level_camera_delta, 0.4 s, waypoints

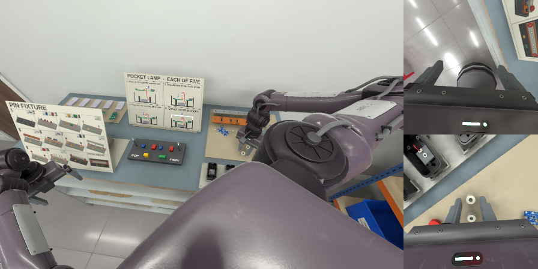R 207 639 401, -7 99 -10, -80 0 61, 36. L -516 575 193, 0 100 0, 65 0 76, 110. Base. Head -49 52. Camera 681, 0 79 62, 100 0 0

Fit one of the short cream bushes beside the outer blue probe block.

R501516500500500500500 L500500500500500500500 B500500500
